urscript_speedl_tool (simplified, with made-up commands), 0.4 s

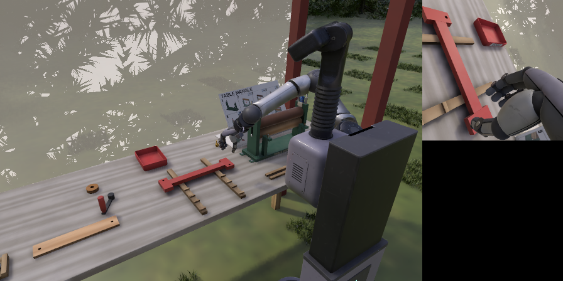R 55 613 1069, 0 100 1, -82 -1 58, 36, tips 12 15 104, 17 64 105, 4 64 105, -11 64 102. Base. Camera 771, -1 47 88, 100 3 0

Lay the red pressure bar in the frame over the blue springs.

speedl(in_tool([0.175, 0.123, 0.027, 0.01, 0.01, 0.74]), a=5)
rq_move(141)
set_thumb([0.000, 0.000, 0.000])
set_index([0.000, 0.000, 0.000])
set_middle([0.000, 0.000, 0.000])
set_ring([0.000, 0.000, 0.000])
set_base([0.000, 0.000, 0.000])
